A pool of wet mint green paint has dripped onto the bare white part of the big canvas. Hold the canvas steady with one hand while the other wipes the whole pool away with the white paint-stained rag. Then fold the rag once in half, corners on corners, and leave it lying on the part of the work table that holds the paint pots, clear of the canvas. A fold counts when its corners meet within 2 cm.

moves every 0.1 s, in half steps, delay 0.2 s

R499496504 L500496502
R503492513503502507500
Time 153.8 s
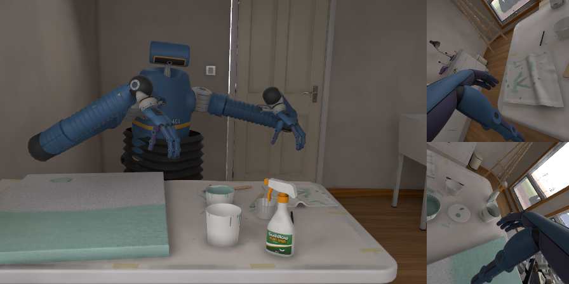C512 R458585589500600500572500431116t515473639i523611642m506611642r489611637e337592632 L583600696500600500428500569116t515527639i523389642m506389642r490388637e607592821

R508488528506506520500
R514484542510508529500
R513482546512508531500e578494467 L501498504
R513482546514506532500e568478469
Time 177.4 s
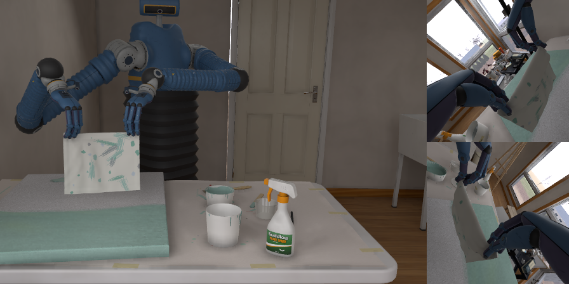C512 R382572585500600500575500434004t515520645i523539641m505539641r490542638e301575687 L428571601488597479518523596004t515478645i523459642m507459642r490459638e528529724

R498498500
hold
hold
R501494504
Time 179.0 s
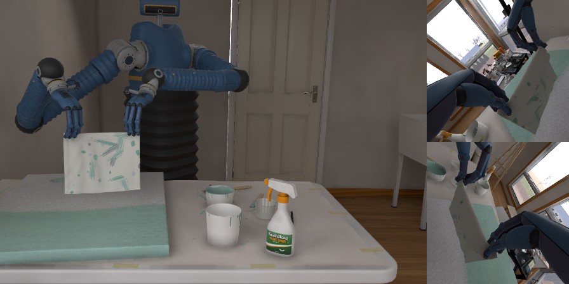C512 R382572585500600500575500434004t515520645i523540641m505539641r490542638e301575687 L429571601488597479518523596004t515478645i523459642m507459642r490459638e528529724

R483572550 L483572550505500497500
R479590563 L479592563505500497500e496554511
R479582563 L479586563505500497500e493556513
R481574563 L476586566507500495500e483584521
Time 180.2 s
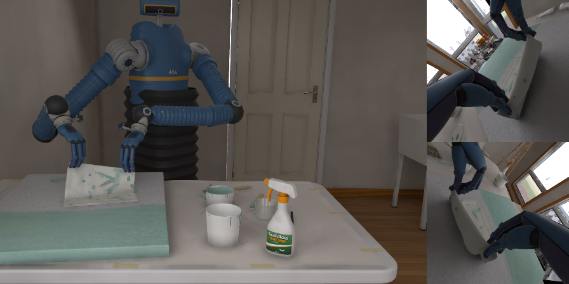C512 R373608619500600500576500435004t515520645i523539641m505539641r490542638e299595730 L416616637495599491519510598004t515478645i523460642m506459642r490459638e524569739

R487534552 L481550549507500495500e468550526
R488530549 L483542543508500493500e461554529
R487524542 L484536537509500496500e465544521
R492512527 L491520525
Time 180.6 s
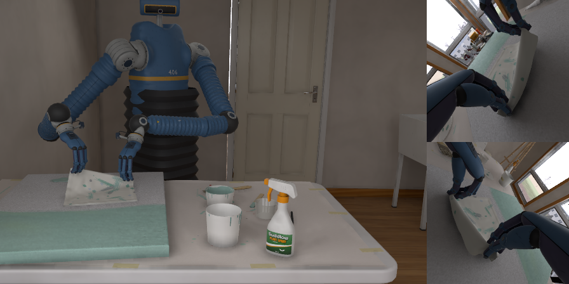C512 R370616630500600500576500435004t515520645i523539641m505539641r490542638e299597746 L412629648498600497519504598004t515478645i523460642m506459642r490459638e519583747

R498502512
hold
hold
hold
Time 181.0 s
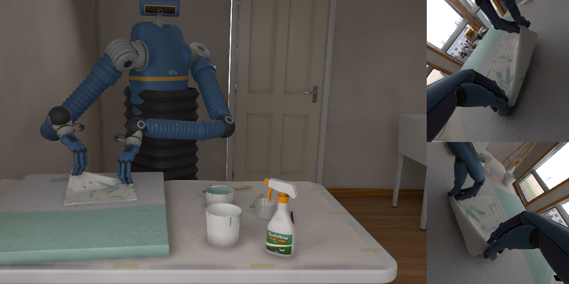C512 R369619635500600500576500435004t515520645i523539641m505539641r490542638e299598754 L411633652499600500519500598004t515478645i523460642m506459642r490459638e515589750

hold
hold
R501496504
hold
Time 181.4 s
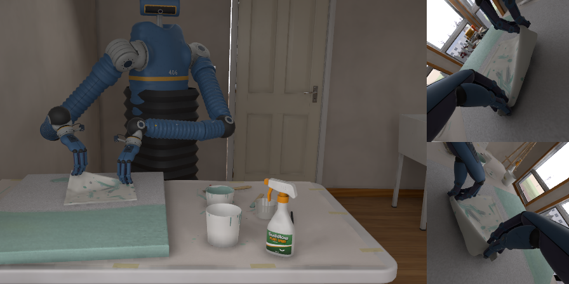C512 R369619635500600500576500435004t515520645i523539641m505539641r490542638e299598754 L411633652499600500519500598004t514478645i523460642m506459642r490459638e515589750

hold
hold
hold
R495496515 L497498514
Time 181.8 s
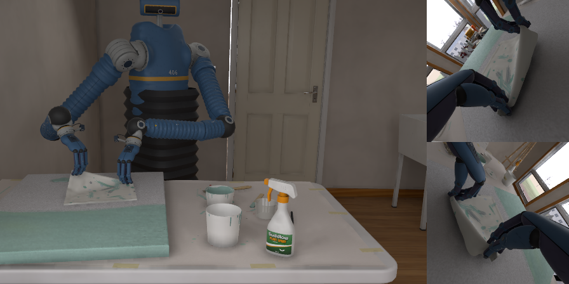C512 R369619635500600500576500435004t515520645i523539641m505539641r490542638e299598754 L411633652499600500519500598004t514478645i523460642m506459642r490459638e515589750

R488498530 L493498525
R484500537 L489496530
R484502536 L489496530
R486500530 L492496527e490514510
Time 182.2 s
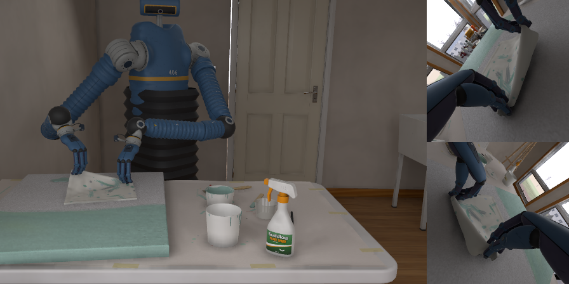C512 R367619638500600500576500435004t515520645i523539641m505539641r490542638e298597757 L410633655499600500519500598004t514478645i523460642m506459642r490459638e515590751

R489500524 L495496523r500499500e486520516
R493498515 L498498518t501488500i499503498m499500499r500497500e487516512
L501500513t501490500i500494500m500493500r500491500
L502498509t500494499i501486500m500487500r500492499
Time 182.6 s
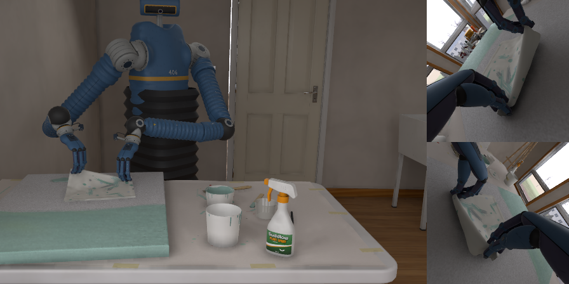C512 R365620644500600500576500435004t515520645i523539641m505539641r490542638e298596765 L408632660499600500519500598004t514478645i523460642m506459642r490458638e515593754

L502498509t500494499i500489500r500491500
L502498509t500499499i499488500m500488500r500491500
L502496511r500495501
L502496511t500505500i499491500m499491500r500494500
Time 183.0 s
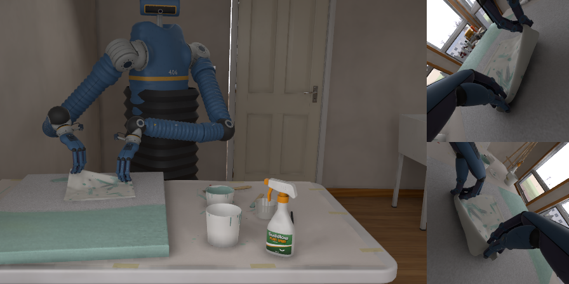C512 R364620644500600500576500435004t515520645i523539641m505539641r490542638e298595766 L409632661499600500519500598009t515472644i524448642m506448642r490449637e515594756

L502498511t500504500i500495500r500498500
L500498508t500507500i500494500m499493500r500495500
L500498508m500495501
L502498511t500508500i500493501m500493501r500494500
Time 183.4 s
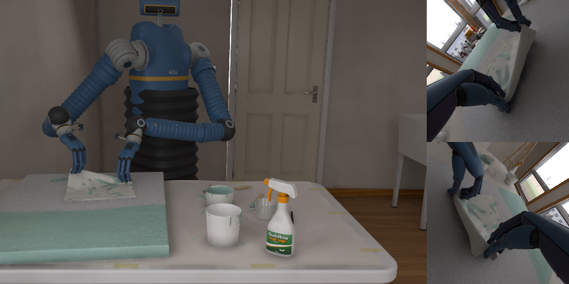C512 R365620644500600500576500435004t515520645i523539641m505539641r490542638e298595765 L409632663499600500519500598021t515473644i522438642m505438641r490441637e516595757

L502498511t499505500i500495501m501496501
L502498511t499507500i500494501m501494501r500494500
L502498509t500504500i500496500r500497500
L502498509t500507500i500494500m500494500r500494500
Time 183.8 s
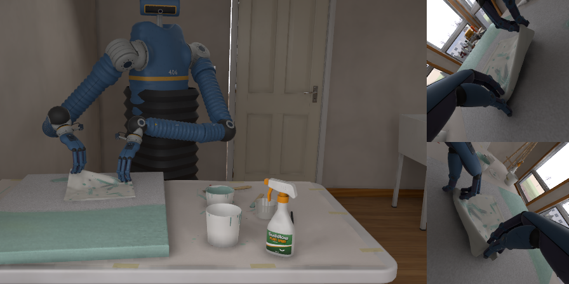C512 R365620644500600500576500435004t515520645i523539641m505539641r490542638e298595765 L409632665499600500519500598034t515480644i522431642m506431642r490435637e516595757

L502498511t500504500i500496500m500496500r500497500
L502498511t500506500i500494500m500494500r500494500
L502498509
L502498509t500506499i500494499m500494499r500494500
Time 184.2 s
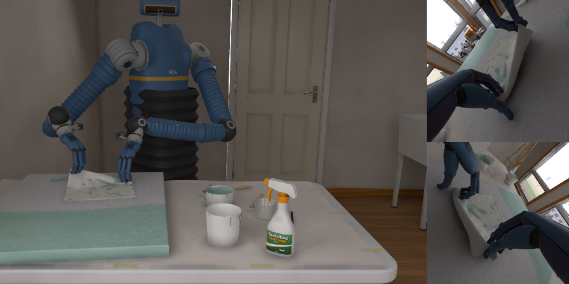C512 R365620644500600500576500435004t515520645i523539641m505539641r490542638e298595765 L409632666499600500519500598046t515487644i522426642m506426642r490430638e517596758

L502494511t500505499
L508472512500504498500i501497500m500496500r500497500
L515452515500510498500m500499501
L532458525500520500500i500503501m500503501e547474498
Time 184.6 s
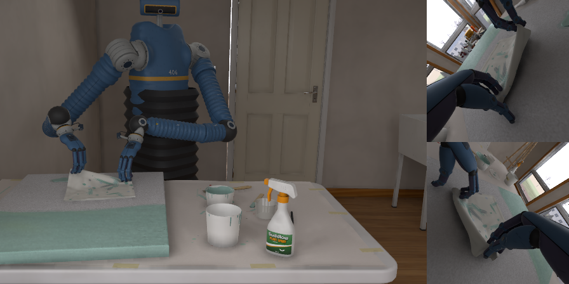C512 R365620644500600500576500435004t515520645i523539641m505539641r490542638e298595765 L410632668499600500519500598060t515493644i523419641m506419641r490423638e518596759

L546478536500528500500i500505500m500505500e568474514
L556496545500534500500e580474527
R502496502 L558502547500538500500i500502500m500502500e581472531
L558506547502538500500e579470531
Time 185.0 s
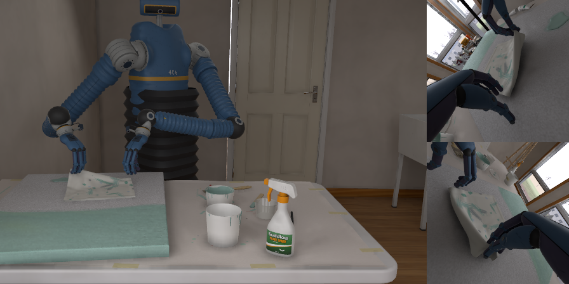C512 R365620644500600500576500435004t515520645i523539641m505539641r490542638e298596765 L417625674500600499534500594057t515494644i523422642m506422642r490423638e528592760

L556506545502534502500e573468530
L544514536502528502500
L531524527502520500500
L515534515
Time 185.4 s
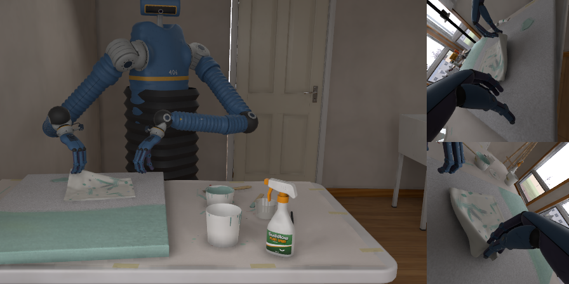C512 R365620644500600500576500435004t515520645i523539641m505539641r490542638e298596765 L429627683500600499557501582056t515494644i523423642m506423642r490423638e545586767

L505536505500502500500
L500524502
hold
hold
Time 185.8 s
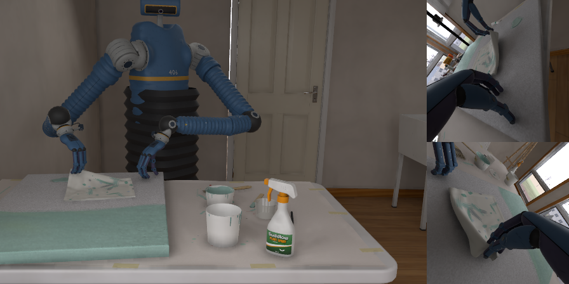C512 R365620644500600500576500435004t515520645i523539641m505539641r490542638e298596765 L431634685500600500562500578056t515494643i523423642m506423642r490423638e550585771

hold
R482478517
R463460531
R451456539 L501504504
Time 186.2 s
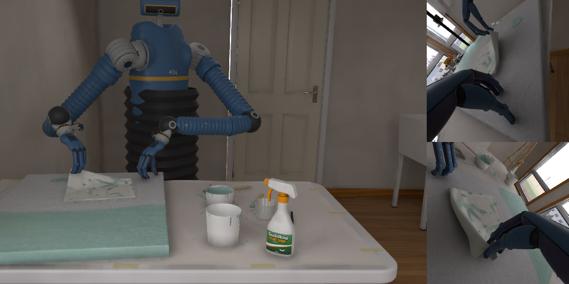C512 R365620644500600500576500435004t515520645i523539641m505539641r490542638e298596765 L431634685499600500562501578056t515495643i523423642m506423642r490423638e549586771

R451464541e490478549
R448478542 Lt501499500
R446488544
R443496545 Li500500501
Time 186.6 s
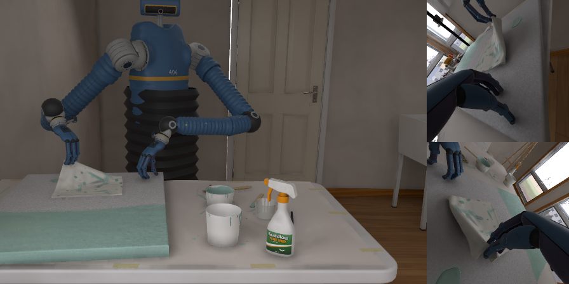C512 R356613651500600500576500435004t515520645i523539641m505539641r490542638e295590774 L431634685499600500562501578056t514494643i523423642m506423642r490423638e549586772

R441498545e521500564
R441500545e543520560
R443502545e535510558 Lt501500500
R443502545e515488556
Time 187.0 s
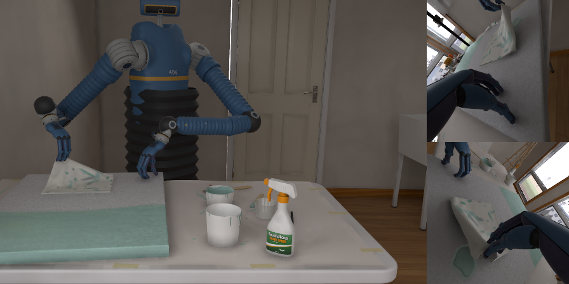C512 R344612660500600500576500435004t515520645i523539641m505539641r490542638e296587787 L431634685499600500562501578056t515494644i523423642m506423642r490423638e549586772

R444504543
R449512540 Lt500501500
R456518536
R460526533
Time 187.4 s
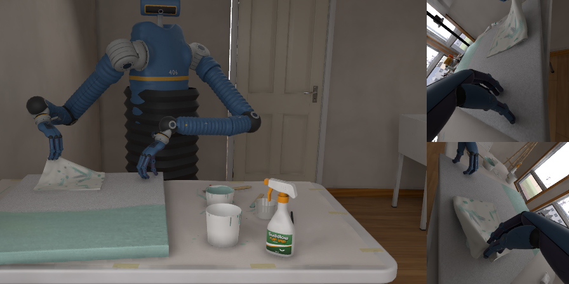C512 R331613670500600500576500435004t515520645i523539641m505539641r490542638e301586800 L431634685499600499562501578056t515494644i523423642m506423642r490423638e549586772

R465532529 L504504501
R470536524
R480538518
R492538509
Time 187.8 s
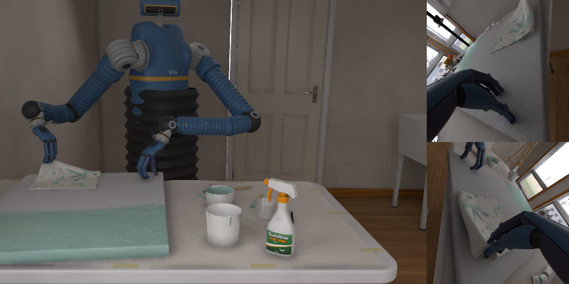C512 R323619676500600500576500435004t515520645i523539641m505539641r490542638e304583809 L431634685499600499563501578057t515494644i523423642m506423642r490423638e549586772

R502540498e519520498 Li500501500
R509540494
R511538494t500511500i498494497
R504522499500500500500t500510500i498495497m500498499
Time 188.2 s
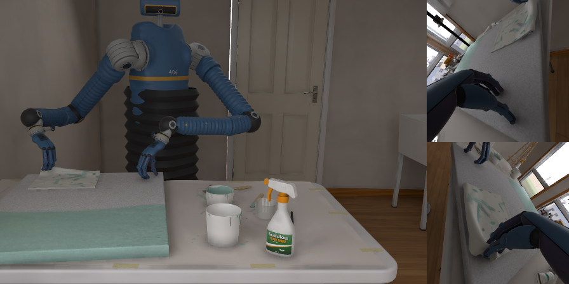C512 R321629678500600500576500435004t515520645i523539641m505539641r490542638e307585811 L431634685499600500562501578057t515495644i523423642m506423642r490423638e549586772

R499506504t500509500i498495498
R497498505i499500499m501502500r500503500 Li499500500
R497498505t500509500i500508501m501509501r500509500 Lt500499500
R494498507t500505500i501516501m500517501r500511500
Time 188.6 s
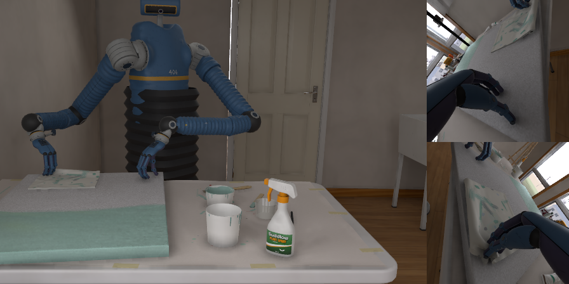C512 R322633677500600500576500435004t515520645i522540641m505539641r490542638e309587811 L431634685499600500562501578057t515495644i523424642m506423642r490423638e549585772

R494498507t500507499i500512500m500512500r500510500
R497498505t500502499i500511500m500510500r500509500
R497498505i500504500m500503500r500505500
R495498505t500495500i500505500m500505500r500506500
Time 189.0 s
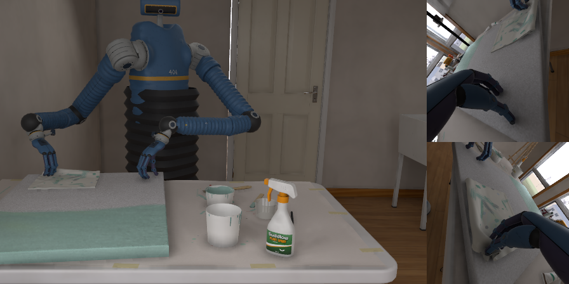C512 R320633678500600500576500435013t515527644i523554642m506555642r490554637e309586812 L431634685499600500563501578056t514494643i522423642m506423642r490423638e549585771

R495498505t500496500i500501500m500501500r500501500 Li501500500
R497498505t500492500i500503500m500503500r500504500 Lt501499500
R497498505t500495500i500501500m500501500r500501500
R495498505t500491500i500504500m500504500r500504500
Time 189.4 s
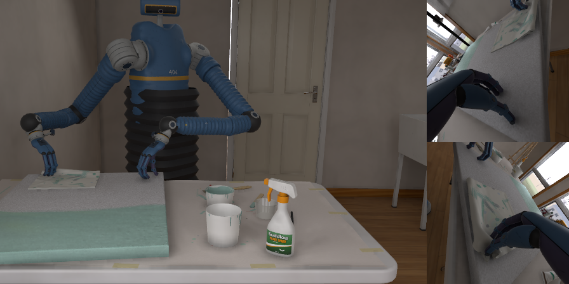C512 R319633679500600500576500435019t515526644i523559642m506559642r490560637e309586813 L431634685499600500563501578056t514494644i523423642m506423642r490423638e549585771

R495498505t500494500i500501500m500501500r500501500 Lt501500500
R497498505t500492499i500504500m500504500r500504500 Li500500501
R497498505i500502500
R495496505t500492499i500506500m500506500r500506500
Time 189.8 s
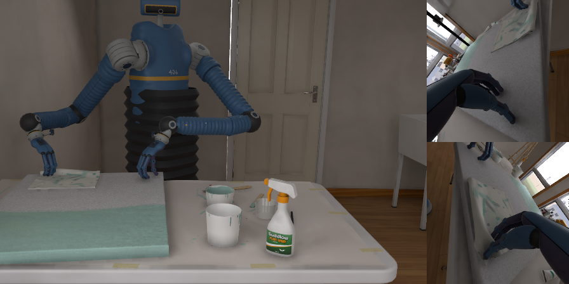C512 R318633680500600500576500435029t515518644i523562642m506562642r490563638e309585813 L431634685500600500562501578056t515494644i523423642m506423642r490423638e549585771

R495498505t500494499i500502500m500502500r500502500
R497498505t500491499i500505500m500505500r500504500 Li499500500
R497498505t500489499i500506500m500506500r500506500
Rt500485498i500509500m500509500r500510500
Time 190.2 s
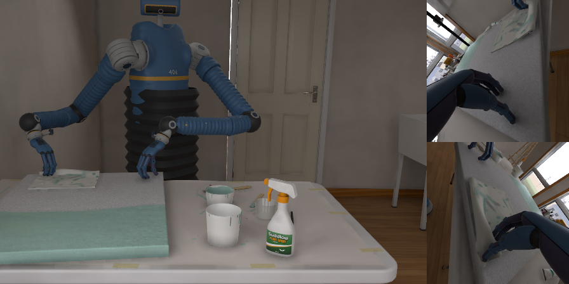C512 R317633681500600500576500435039t515513644i523567642m506567642r490568638e309585814 L431634685499600500562501578056t515494644i523423642m506423642r490423638e549585771

Rt500488498i500507500m500507500r500507500
Lt500501500
Ri500499500m500499500
Rt500508502i500495500m500497500r500496500
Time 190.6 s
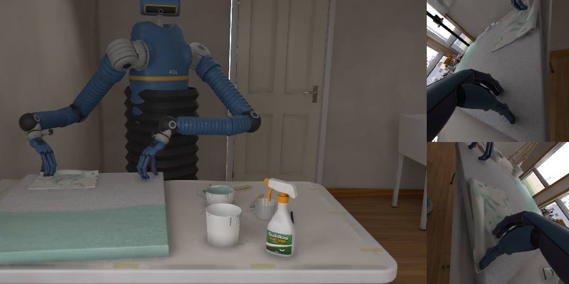C512 R317633681500600500576500435061t515500643i523575642m506576642r490577638e309584815 L431634685499600500563501578056t515494644i523423642m506423642r490423638e549585771

Rt500515503i500492499m500495499r500493500
Rt500519503i499491498m500496499
Ri499493498m500496499r500495500 Lt500499500
R502498500t500507501i500496500m500496500r500495500
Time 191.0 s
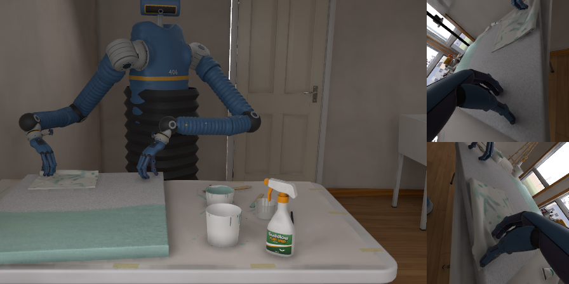C512 R317633682500600500576500435050t515506644i523570642m506573641r490572638e309584815 L431634685499600500563501578057t515495644i523423642m506423642r490423638e549585771

Rt500502500m500496501r500493500
Rt500500499m500496501r500494500
Rt500499499r500495500 Lt501500500i501500501
Ri500499501m500498500r500496500
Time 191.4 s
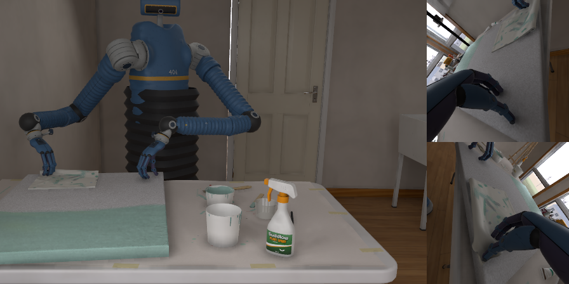C512 R317633681500600500576500435037t515514645i523565641m506568642r490565638e309584815 L431634685499600500562501578056t515494644i523423642m506423642r490423638e549585771

Ri500498501m500498500r500497500
Rm500498500r500498500
Rm500498500r500498500
Ri500499500r500498500
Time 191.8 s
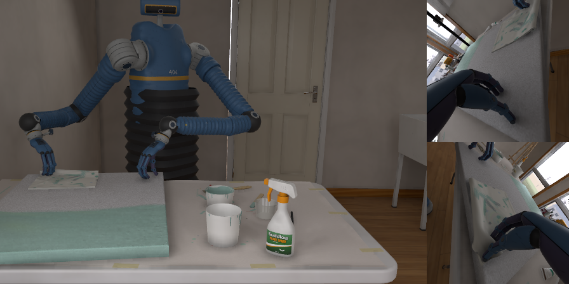C512 R317633681500600500576500435036t515514644i523564642m506565642r490560638e309584815 L431634685499600500562501578056t515494644i523423643m506423642r490423638e549585772

Rm500499500
Rt500501500 Lt500501500
Li499500500
Rr500499500 Lt499501500
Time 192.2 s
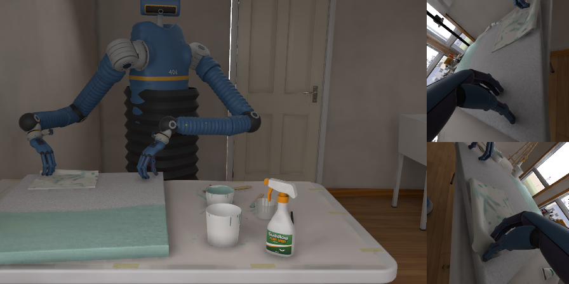C512 R317633681500600500576500435034t515514644i523562642m506563642r490558638e309584815 L431634685499600499562501578056t515494644i523423643m506423642r490423638e549586772

Rm500499500 Lt499500500
hold
Ri500499500
hold
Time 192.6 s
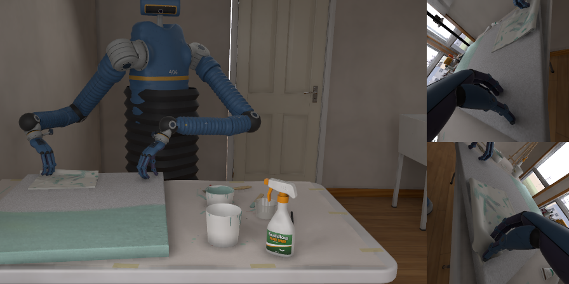C512 R317633681500600500576500435033t515515644i523562642m506563642r490557638e309584815 L431634685499600500562501578057t515495644i523423642m506423642r490423638e549586772

hold
Lt501500500i501499500
hold
hold
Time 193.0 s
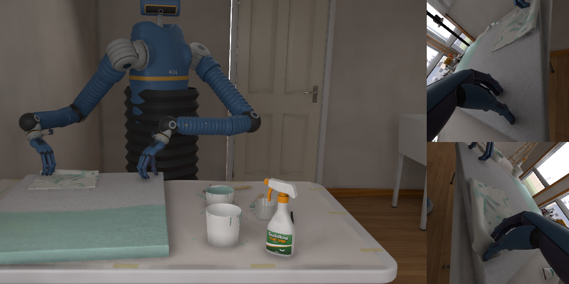C512 R317633681500600500576500435032t515515644i523562642m506562642r490557638e309584815 L431634685499600500562501578056t514495644i522423642m506423642r490423638e549586772

hold
hold
R502498500
hold
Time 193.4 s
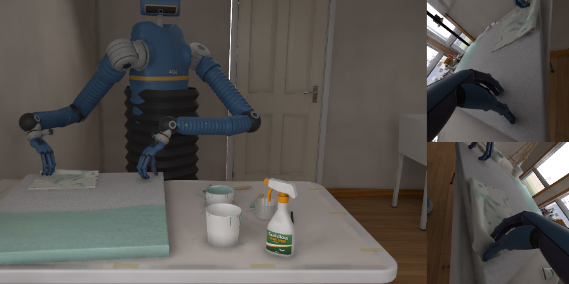C512 R317633681500600500576500435032t515515644i523562642m506562642r490557638e309584815 L431634685500600500562501578056t515494644i523423642m506423642r490423638e549585771

hold
hold
hold
hold
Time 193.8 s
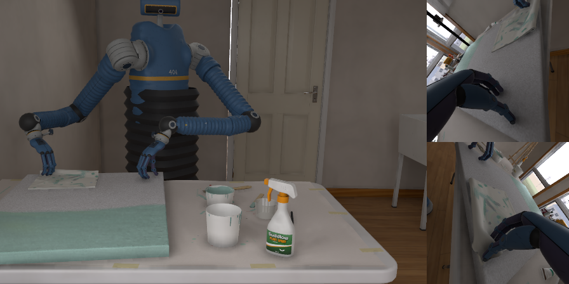C512 R317633681500600500576500435032t515515644i523561642m506562642r490557638e309584815 L431634685500600500562501578056t515494644i523423642m506423642r490423638e549585771

hold
hold
Lm499500500
Li500500501
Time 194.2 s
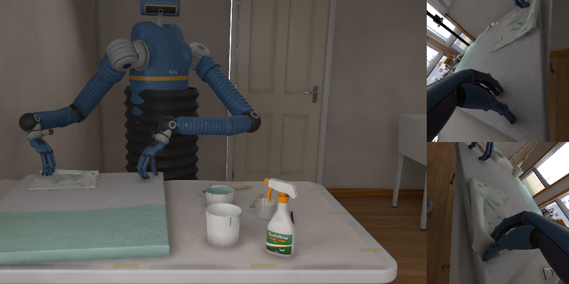C512 R317633681500600500576500435032t515515644i523561642m506562642r490557638e309584815 L431634685500600500562501578056t515494644i523423642m506423642r490423638e549585771

hold
hold
Lt499499500m501500500
hold
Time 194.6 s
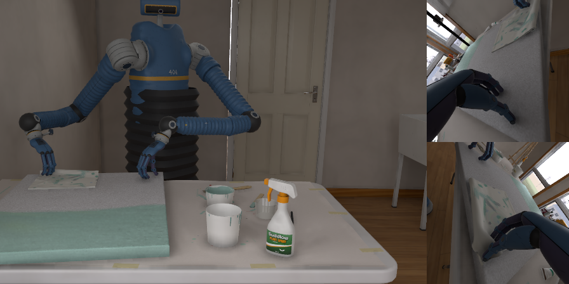C512 R317633681500600500576500435032t515515644i523561642m506562642r490557638e309584815 L431634685499600500562501578056t515494644i523423642m505423642r490423638e549585771

hold
hold
hold
hold
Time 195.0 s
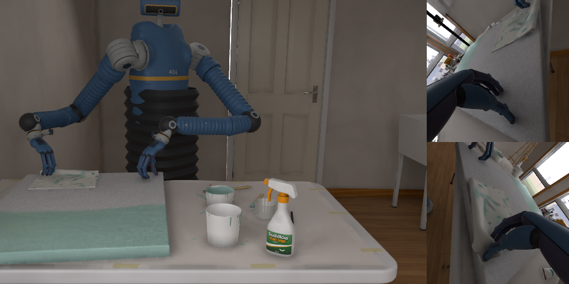C512 R317633681500600500576500435032t515515644i523561642m506562642r490557638e309584815 L431634685499600499562501578056t515494644i523423642m506423642r490423638e549586772

R507470497
R514446493
R533450478e487506475 Lt500501500
R555472464i500507500m500506500r500509500 Li500500499
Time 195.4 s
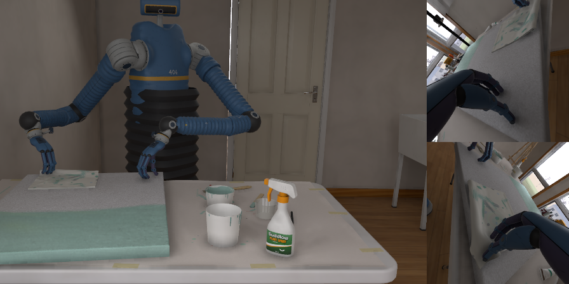C512 R318630681500600500576500435032t515515644i523561642m506562642r490557638e309584814 L431634685499600499562501578056t515494644i523423642m506423642r490423638e549586772

R571492454t500496500i500510500m500510500
R578500449t500493499i500512500m500512500r500514500
R578504449t500491499i500509500m500509500r500510500
R573508452r500511500e510544441 Li500500501
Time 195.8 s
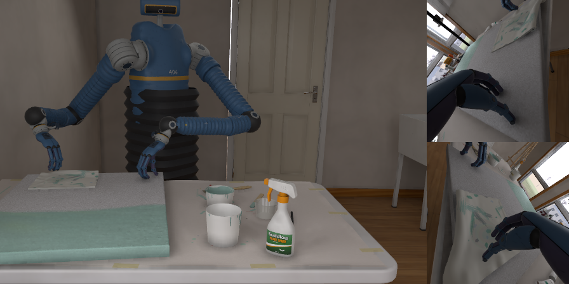C512 R329625673500600500576500435041t515513644i523569642m506570642r490565638e306587807 L431634685499600500562501578057t515495644i523423642m506423642r490423638e549586772

R554516466 Lt500499500
R533524480m500501500
R514530493
R505532497
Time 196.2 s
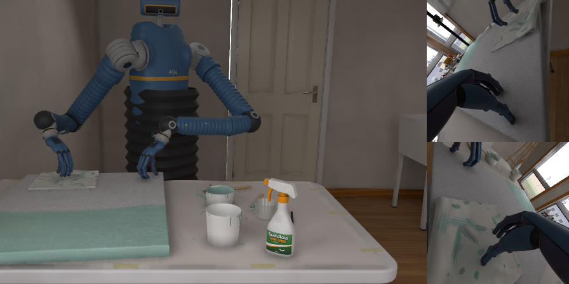C512 R342629664500600500576500435055t515506644i523576642m506576642r490577638e307595796 L431634685500600500562500578056t515495643i523423642m506423642r490423638e549586771

R495522485 L502504502
R491508467
R500502459
R518502465t498502500i501501500
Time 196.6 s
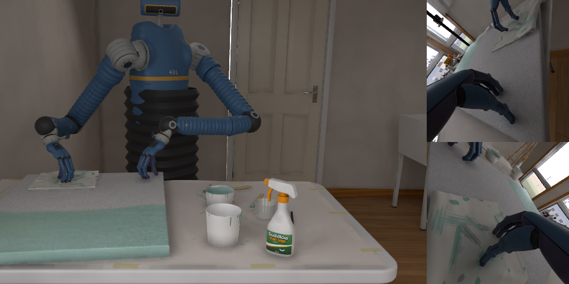C512 R343634662500600500576500435057t516505643i523576642m506577642r490578638e309597794 L432634685499600500562501578056t515494644i523423642m506423642r490423638e549586772

R533502487t498503500e514520482 Lt500501500
R539500508m500501501e522518505
R532502531t500504501i500502501
R520502543t501504501 Lt501500500
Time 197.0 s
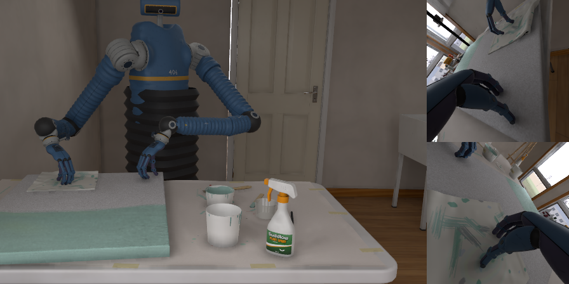C512 R346634656500600500576500435058t513504643i523576642m506576642r490578638e308599787 L431634685499600500562501578056t515495643i523424642m506423642r490423638e549586771

R498502547t503503500
R477502540i500501500
R461502529t504500500
R452504512t503496500 Lt500499500
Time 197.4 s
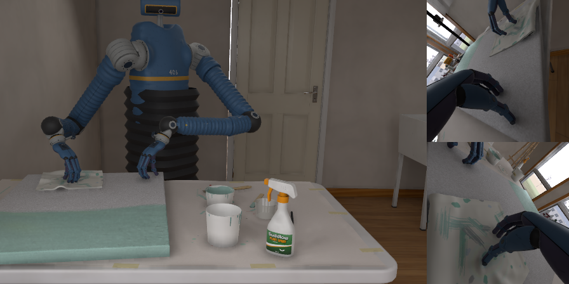C512 R349634663500600500576500435053t512509644i523578643m506578642r490578638e311599794 L432634685499600500562501578057t515495643i523423642m506423642r490423638e549586772

R452504494t502494500i500499500
R455504480t500493499e489498483
R470504467t498493499m500499500
R488504459t496495499i500499499 Li500500501
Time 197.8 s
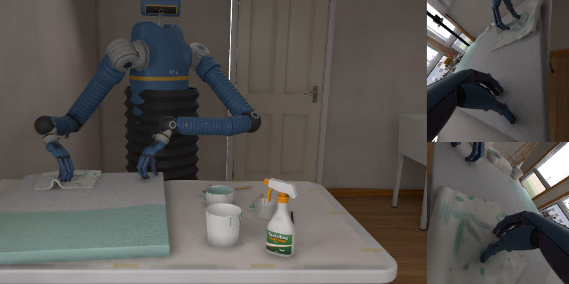C512 R340633664500600500576500435053t519509644i523578643m506578643r490578638e308595797 L431634685499600500562501578056t515494644i523423642m506423642r490423638e549586771

R510502461i500499499
R529502467t495500500m499500500
R543500482t496503500
R547500498t498505501m500502500 L504504503
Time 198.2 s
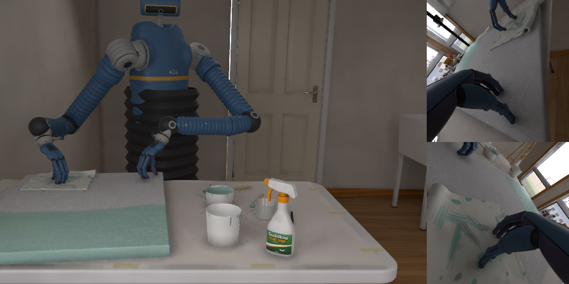C512 R339634657500600500576500435060t516501643i523576641m506575642r490578638e306596790 L431634685499600500562501578056t515494644i523423642m506423642r490423638e549586771

R545500518i500501501
R539500531t501505501
R522500543t503506501i500502501m500502500e522502541
R502502547
